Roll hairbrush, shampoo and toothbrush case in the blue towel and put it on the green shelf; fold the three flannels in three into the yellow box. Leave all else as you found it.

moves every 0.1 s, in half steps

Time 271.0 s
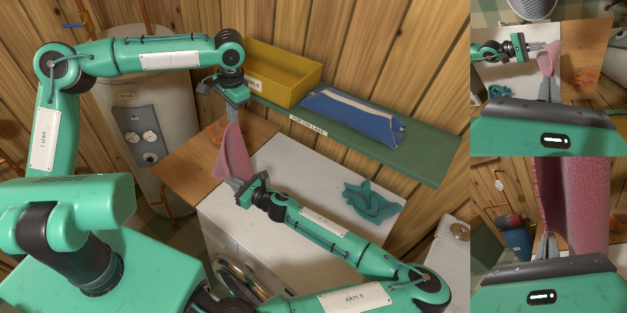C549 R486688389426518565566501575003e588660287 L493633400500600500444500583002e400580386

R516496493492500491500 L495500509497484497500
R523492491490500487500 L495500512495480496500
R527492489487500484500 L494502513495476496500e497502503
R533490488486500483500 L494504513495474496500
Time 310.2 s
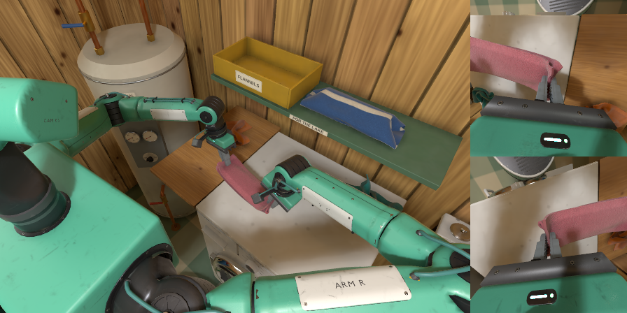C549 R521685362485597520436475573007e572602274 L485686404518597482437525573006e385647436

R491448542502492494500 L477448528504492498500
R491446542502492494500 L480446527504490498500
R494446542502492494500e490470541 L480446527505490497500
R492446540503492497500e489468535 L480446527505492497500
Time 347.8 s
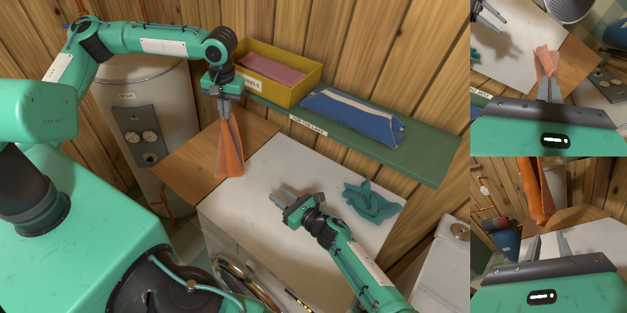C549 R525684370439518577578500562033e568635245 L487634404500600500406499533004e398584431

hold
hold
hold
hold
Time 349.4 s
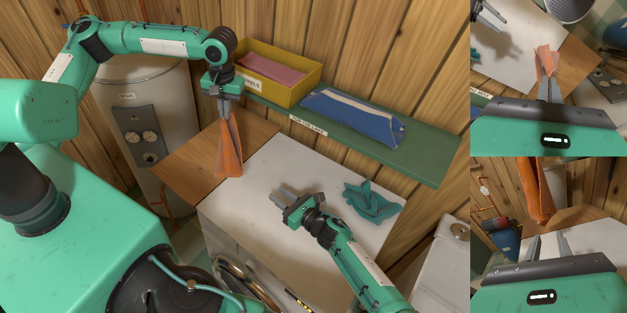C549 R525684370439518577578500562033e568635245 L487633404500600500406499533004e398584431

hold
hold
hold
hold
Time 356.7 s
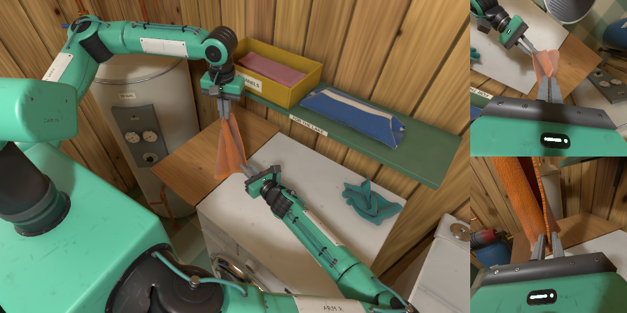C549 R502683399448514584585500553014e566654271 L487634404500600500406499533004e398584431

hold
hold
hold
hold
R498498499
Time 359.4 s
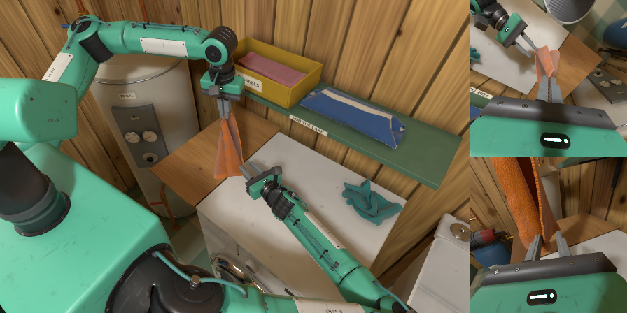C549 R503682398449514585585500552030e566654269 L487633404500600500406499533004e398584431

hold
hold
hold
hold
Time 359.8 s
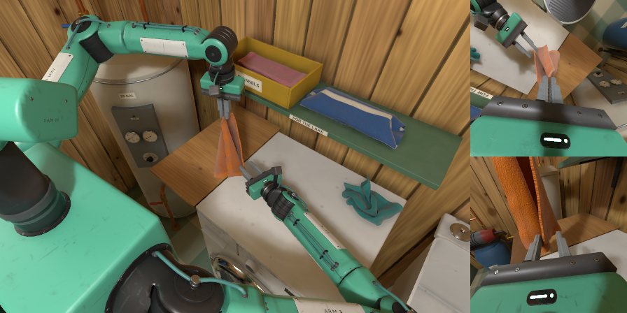C549 R503683398449514585585500552030e566654269 L487634404500600500406499533004e398584431

hold
hold
hold
hold
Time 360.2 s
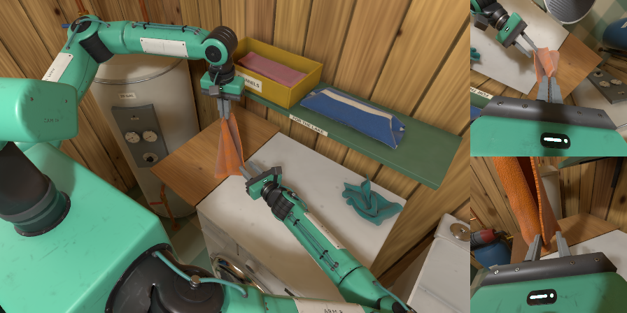C549 R503683398449514585585500552030e566654269 L487633404500600500406499533004e398584431

hold
hold
hold
hold
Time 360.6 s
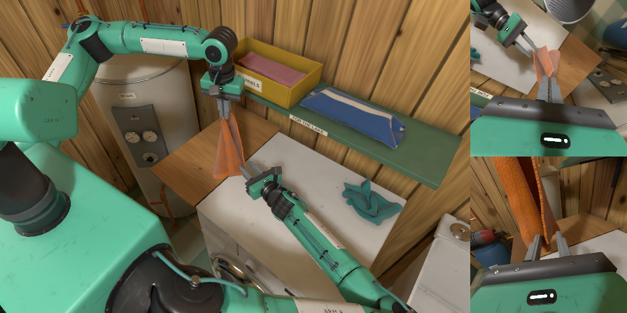C549 R503683398449514585585500552030e566654269 L487633404500600500406499533004e398584431

hold
hold
hold
hold
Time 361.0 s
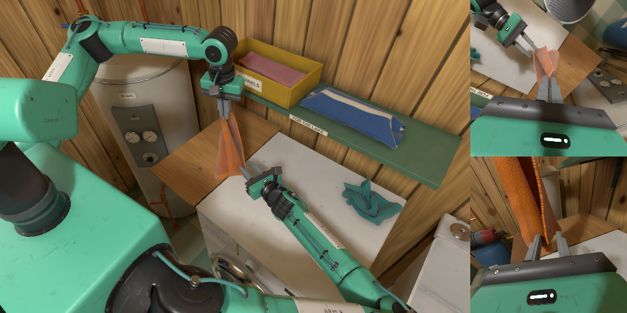C549 R503683398449514585585500552030e566654269 L487633404500600500406499533004e398584431

hold
hold
hold
hold
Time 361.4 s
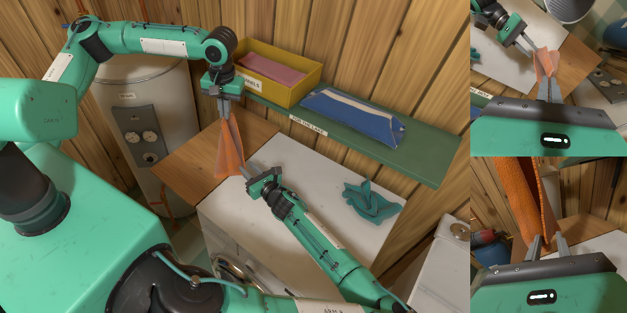C549 R503683398449514585585500552030e566654269 L487633404500600500406499533004e398584431

hold
hold
R496498499500500500492
R494498498
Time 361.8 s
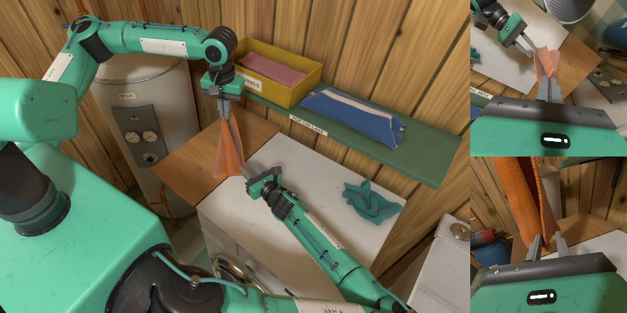C549 R503683398449514585585500552022e566654269 L487633404500600500406499533004e398584431

R493498496500500500493
R491498495
R491498495500500500494
R491498495
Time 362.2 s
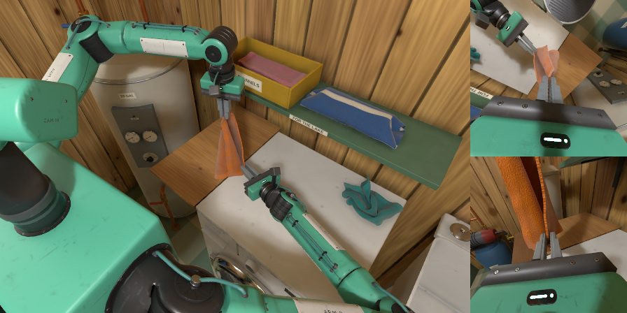C549 R501683397448514585585500552009e566654268 L487633404500600500406499533004e398584431

R493498496500500500495
R493498496
R491498495
hold
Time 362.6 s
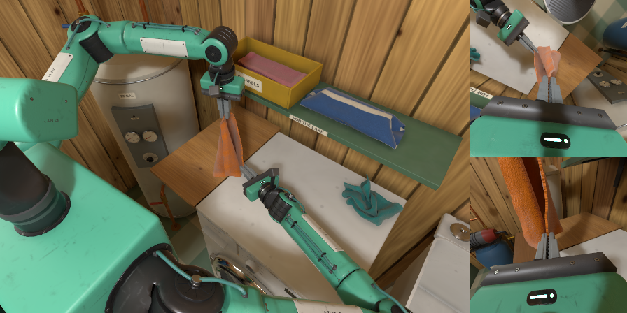C549 R500682396449514585585500552003e565655268 L487634404500600500406499533004e398584431

hold
R496498499500500500490
hold
hold
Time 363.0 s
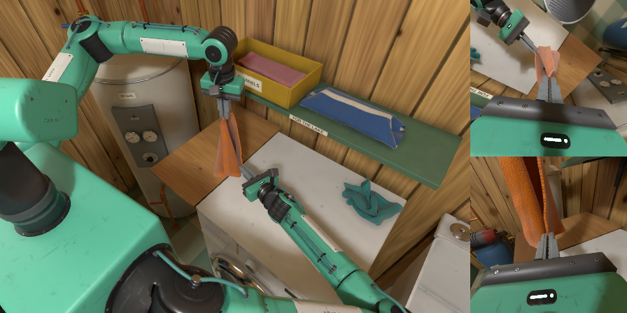C549 R500682396449513585585500552003e565655268 L487634404500600500406499533004e398584431

R498498499
hold
hold
hold
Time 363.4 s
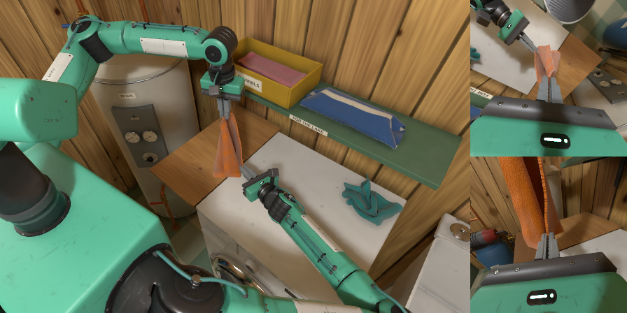C549 R500682396448513585585500552003e565655268 L487633404500600500406499533004e398584431

hold
hold
hold
hold
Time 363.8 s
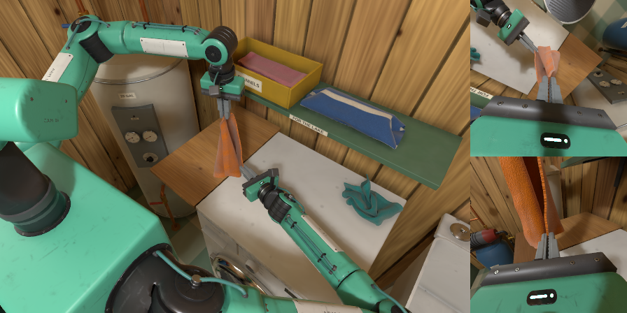C549 R500682396448513585585500552003e565655268 L487633404500600500406499533004e398584431

hold
hold
hold
hold
hold
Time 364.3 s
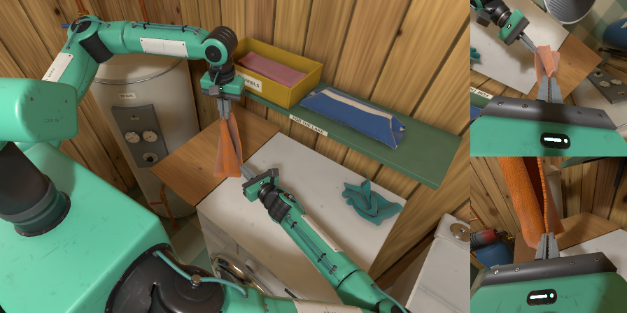C549 R500682396448513585585500552003e565655268 L487633404500600500406499533004e398584431

R504496498497500495500 L497500503501506498500
R511494496492498491500 L499500507503514500500
R518490494489498488500 L499500510503522500500
R525488492487498487500 L503500513503526500500
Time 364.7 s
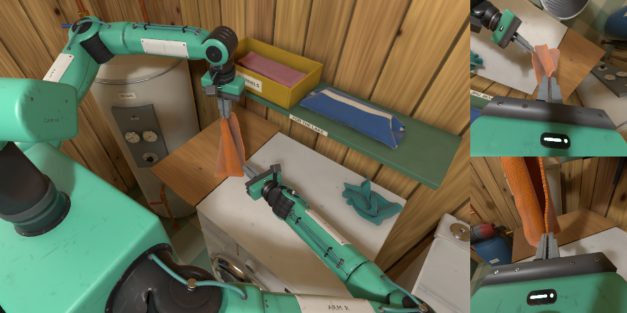C549 R503681395449522583585497553003e569646269 L487634406500600502411499545004e398584432

R526488493486498486500 L503500513503528500500
R526488493484498484500 L504500511503528500500
R525486492484498484500 L503500513504528498500e503502500
R525486492487498484500 L503500513504530498500
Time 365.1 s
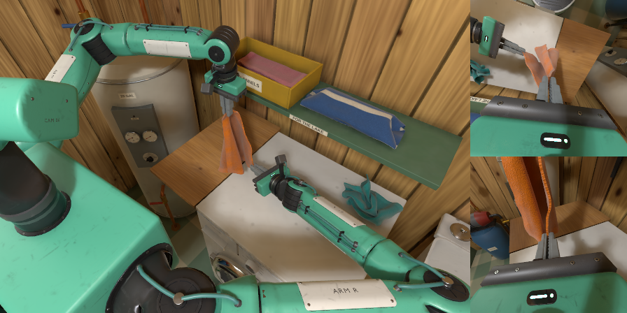C549 R510679394451536579584494554003e573625273 L489634409501600504422498563004e398586432

R526484493487498484500 L503500513503530500500
R526484493486498486500 L504502511503528500500
R525484495484498484500 L504504511504528498500
R525484495484498484500 L504504511506528499500
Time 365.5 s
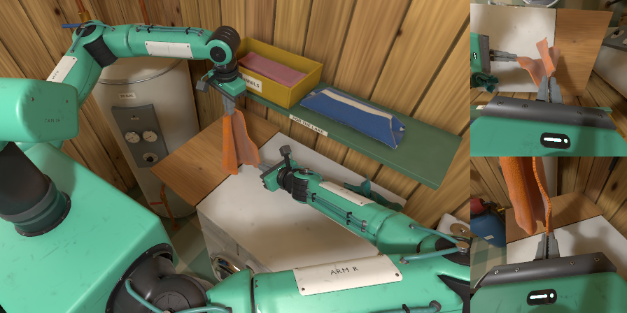C549 R516676393454549574582491556003e572604278 L490635412503600506438497578004e399587432

R524482494487498484500 L503502513504528501500
R524482494487498484500 L504502511503528500500
R521484494487498487500 L504504508503524500500
R515486497491498490500e479446522 L504504508503520500500
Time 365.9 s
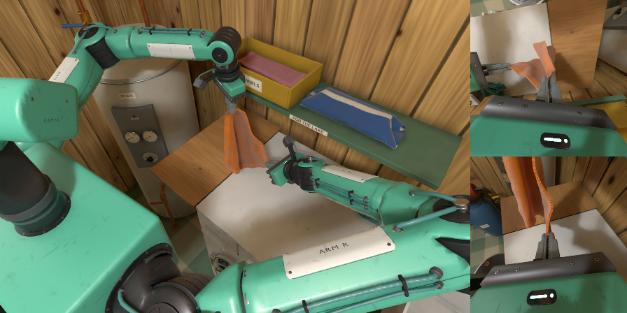C549 R521672392458559569580489559003e567585283 L492637415503600508454495589004e399589433

R513486497491498490500e488470508 L504504508503520500500
R517484496489498488500e493480502 L504504508503524500500e500504500
R522482495487498487500e492480501 L504504508503526500500e502504501
R522482495486500486500e490478502 L505504509504526498500e503508503
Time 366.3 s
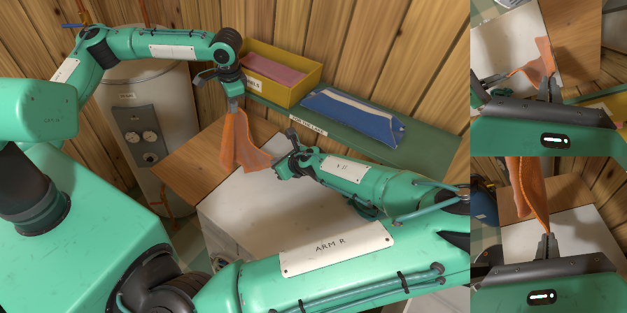C549 R525669391463569563578487561003e564578283 L493638417505599509471493595004e400590433

R521482497487500484500e489476507 L507506511504528498500e504510501
R521480497487498484500e488476508 L507506511503528500500
R522480495486498486500e488476508 L508506509503528500500
R521480494486498486500e487478510 L506506508504528498500
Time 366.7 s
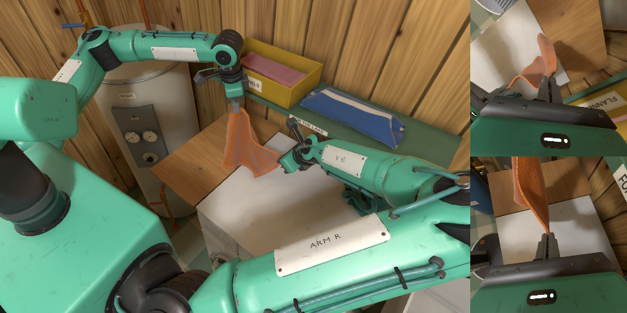C549 R531665390470578555576485563003e561572283 L496640419508599510492491599004e400591433

R519478495486498486500e490482509 L506508508504528498500
R518478497486498486500e492488509 L506508508503528500500
R518478497487498484500e494492511 L508508509503530500500
R520480498487498484500e495496509 L508508509503530500500
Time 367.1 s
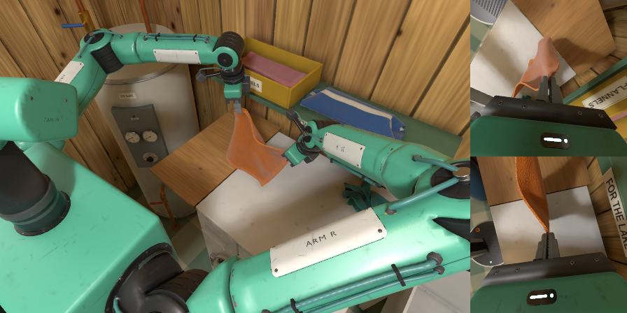C549 R535662390478585547574483565003e559568284 L498642421510599510511489599004e400593434

R520478498487498487500e497498510 L509508508503528500500
R517476498487498487500e498500512 L509508508504528498500
R518476497486498486500e500502513 L509508508504528498500
R517478498486498486500e501506514 L509510508503528500500
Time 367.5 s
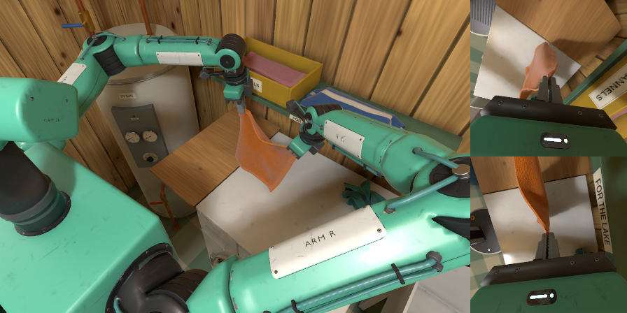C549 R540657389487592536571483569003e558567285 L501644423513599510534486593004e401596434

R516478500487498484500e502506517 L511510506503528500500
R517478498487498484500e500506518 L511510506506528499500
R517476498486498486500e500508518 L511510506506528499500
R514476499486498486500e501510521 L511510506503528500500
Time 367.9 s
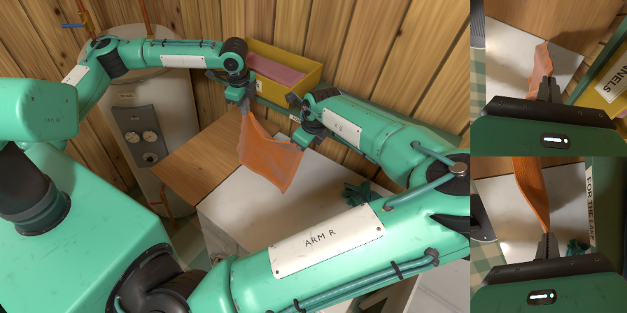C549 R544653389496596528568482571003e559568287 L503647425515598510551484585004e403598434

R513476500487498487500e501508521 L512510505503528500500
R510480501491498490500e502508520 L509508505503522500500
R507486501494498492500e502508517 L505504504501514498500
Re500506513 L500500500501508498500
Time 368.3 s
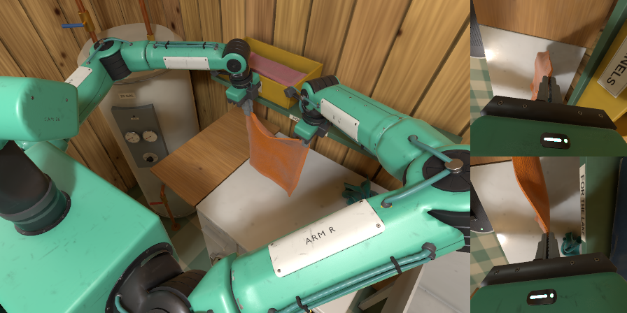C549 R547649390503598520566483573003e559570290 L506649426517598509564483575004e404600434

hold
hold
hold
L498498499
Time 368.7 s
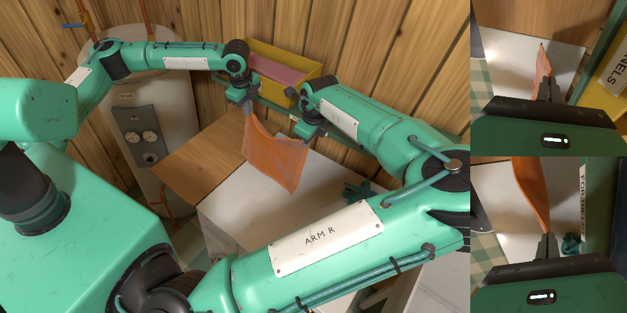C549 R547649390504598520566482573003e559570290 L506649426517598509565482574004e404600434

hold
hold
hold
hold
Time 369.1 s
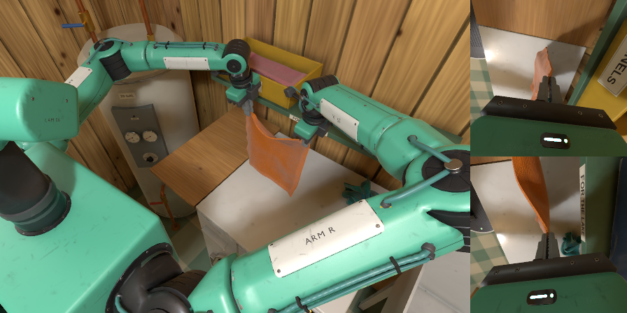C549 R547649390504598520566482573003e559570290 L506649426517598509565482574004e404600434

hold
hold
hold
hold
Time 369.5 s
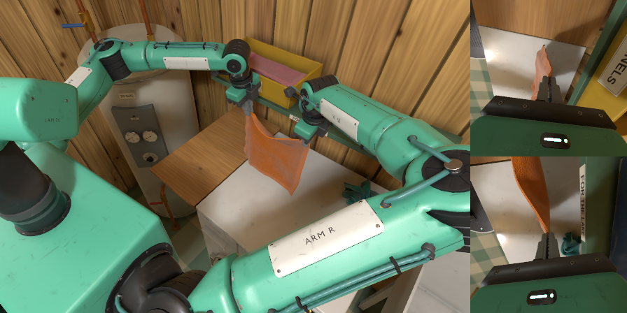C549 R547649390504598520566482573003e559570290 L506649426517598509565482574004e404600434

hold
R502502501500500497500e505512509 L499508504
R506508505e509522510 L501518508501500498500
R509518508503500497500e514532509 L504530511504500498500
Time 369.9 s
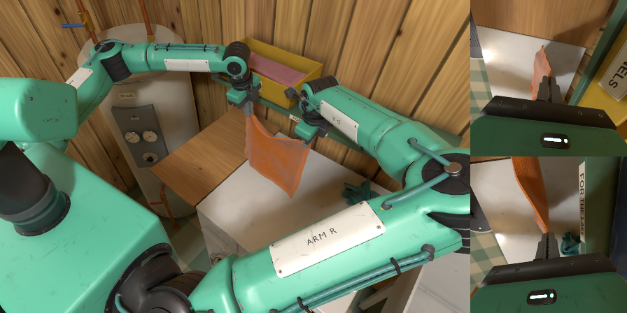C549 R548650390505598520566482573003e560572291 L507652427517598510564481574004e404601434

R509522508504498495500e518538507 L504536511505500497500
R507526504504498495500e517538504 L502540510505500497500
R506528499504500495500e512532507 L499540507505500497500
R501530498502500494500 L497540503
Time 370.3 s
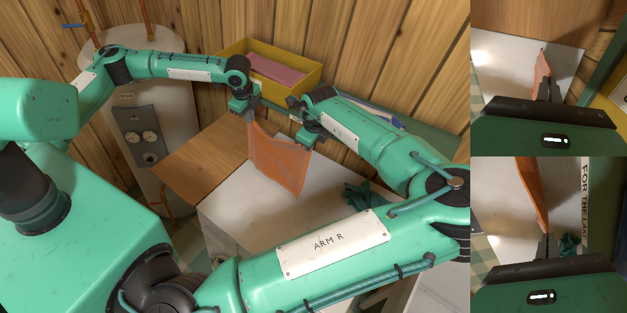C549 R551657391508597523565478572003e563579291 L508661429519597513564477573004e404605434

R497532497 L496540499503500497500
R491536495 L491540495501500498500
R488538490500500500500 L488538490499500502500
R483534483499500502500e510526501 L484534484497500503500
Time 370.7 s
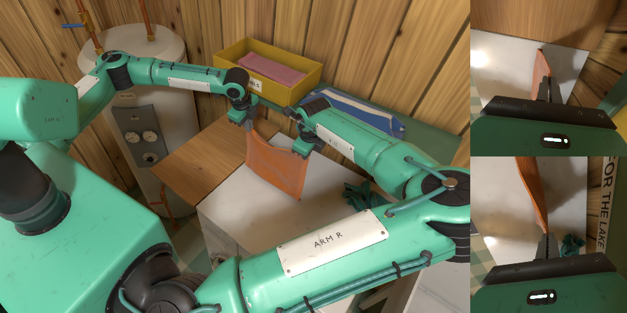C549 R550664390509597523565477573003e564582292 L506669428519597513564477574004e403610435

R479530478497500503500e514536496 L479530478497500503500
R475522471497500503500e511528493 L473522473497500503500
R470516467495500503500 L470516470496500502500
R469510469495498503500 L467512468495502503500
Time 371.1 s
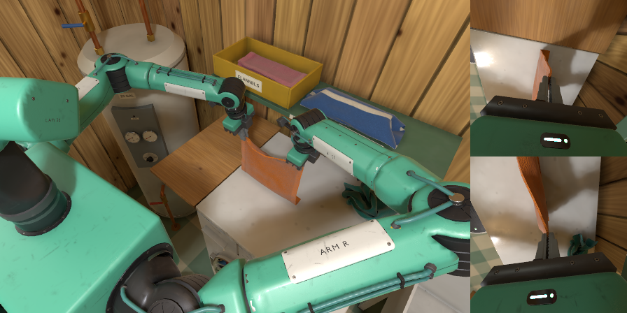C549 R544670384506598519566481573003e566587289 L501675422517598511564481574004e401612436

R469512469 L467510468496502505500
R470514467497500503500 L470512467496500505500e493500502
R470516467496500505500 L472516469496500505500
R472518469495500503500 L472520471496500505500
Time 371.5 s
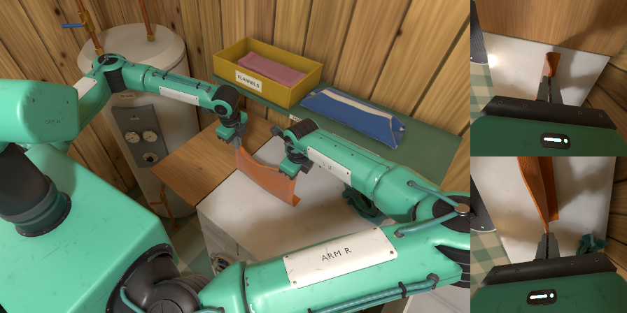C549 R538674377504598517566485574003e567588286 L495679415514599508565485575004e398613437

R475522471495500503500e503502500 L472522471496500502500
R473526473 L472526474496502502500
R472526474497498503500 L475528474496502505500
R475526474496498505500e508528496 L476528472496500505500
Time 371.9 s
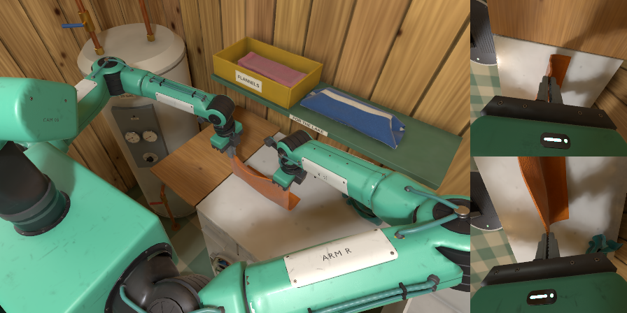C549 R533680371501599515566488574003e568590285 L490685409511599505566489575004e396616438

R478528474495500503500e511536496 L476528475496500502500
R476530475496500502500e507532504 L476528475496500502500
R475528477497500503500 L476528475496500505500
R475528477497498503500 L475528477496500505500
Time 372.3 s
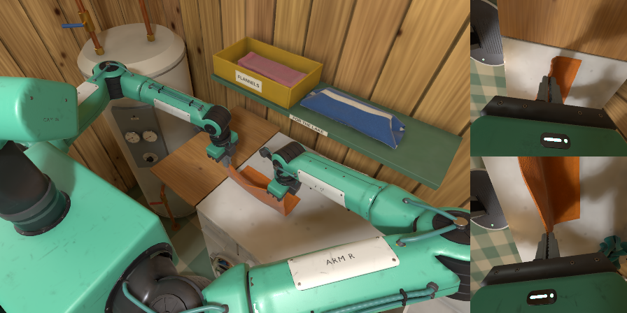C549 R528686366499599512566492574003e570596284 L485691404509600502566492575004e395619438

R475528474497498503500 L475528477
R475528474496500502500 L476528475497500503500
R476528475496500502500 L476528475495500503500
R476530475496500505500 L476528475
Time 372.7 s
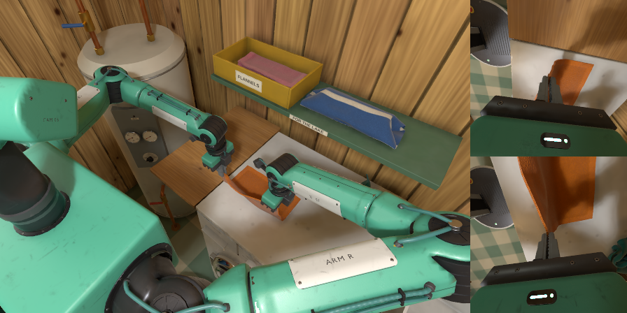C549 R524693360497600509566495575003e570599285 L480698399507600499566496575004e394624438

R476528475e504528498 L476528475497500503500
R476528475497498503500e505538497 L476528475497500503500
R478530474496498502500e504534501 L476528475497502503500
R479530475496500502500 L478528476496500502500
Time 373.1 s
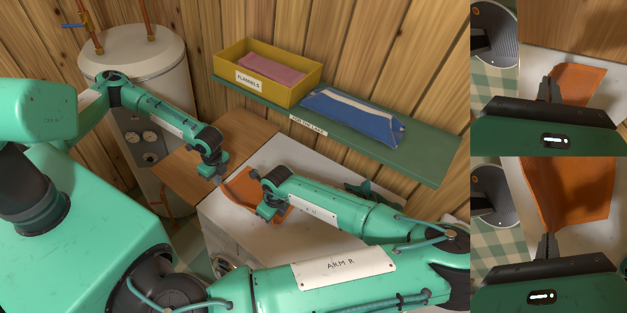C549 R519700355495600507566498575003e571606284 L476704393505600498566498575004e393628438

R478528479497500503500 L479528478496500502500
R483522483 L483520483
R487514487499500502500 L487512487499500502500
R492506494 L492506494
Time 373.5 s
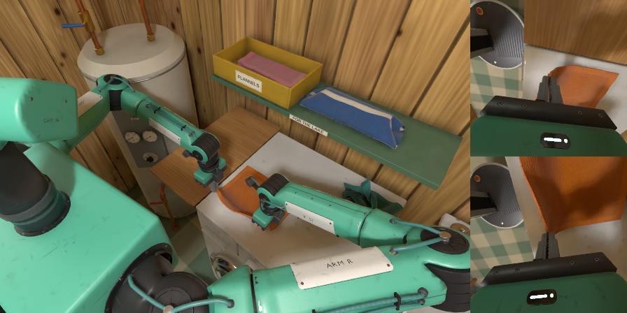C549 R516705352494600506566499575003e572609284 L473709390504600496566500575004e392631438

hold
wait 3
R497498497
L498498499
hold
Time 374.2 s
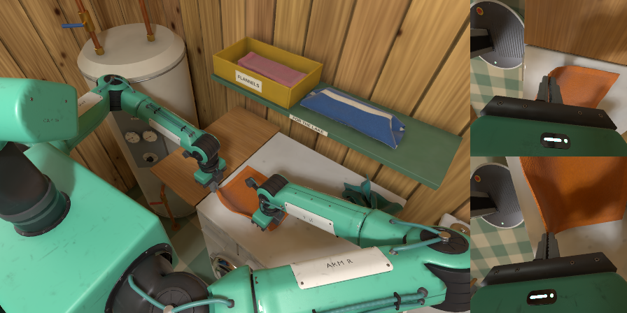C549 R516705352494600506566499575003e572609284 L473709390504600496566500575004e392631438

L498498499
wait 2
R505498504495500503500 L503498505496500505500
R511500512488500508500 L507500511490502509500e508494499
R517502517484498513500 L510502516486502514500e513498497
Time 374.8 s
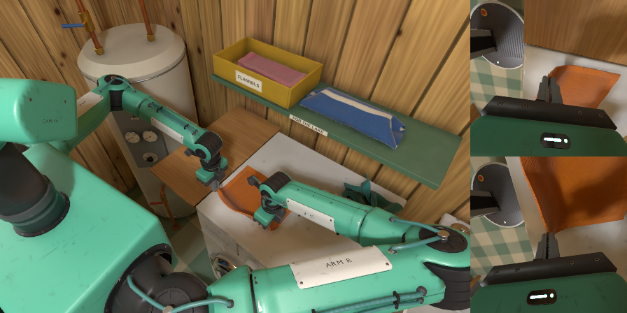C549 R517705353491600502566505575003e571609285 L474709391501600492566505575004e394631438

R519504518483498514500 L513502521484500516500
R519504518481500513500 L513504521483500514500
R517506520480500515500 L512504517483502514500
R516506518482498516500 L512506517482502516500
